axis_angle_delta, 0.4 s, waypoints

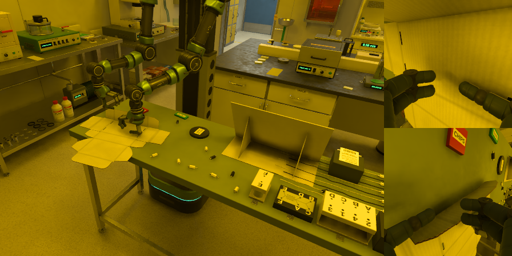R 431 -212 910, -11 70 -71, -11 70 71, 34, tips 0 -26 130, 12 25 130, -12 25 130. L 535 -45 863, 9 -53 -84, -10 84 -54, 31, tips 0 23 127, 12 -25 130, -12 -25 130. Base. Camera 1391 813 1608, -75 -41 -52, -50 87 4

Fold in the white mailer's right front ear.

right position: 5.8 1.0 -0.1; rotation: 0.07 0.01 1.00 2.6; gripper: 3.4; thumb: 0.0 0.0 0.0; index: 0.0 0.0 0.0; middle: 0.0 0.0 0.0
left position: -1.0 0.0 -1.9; rotation: -0.82 0.56 0.10 1.7; gripper: 5.5; thumb: 0.0 2.6 0.8; index: 0.0 0.0 0.0; middle: 0.0 0.0 0.0
base: 0.0 0.0 0.0
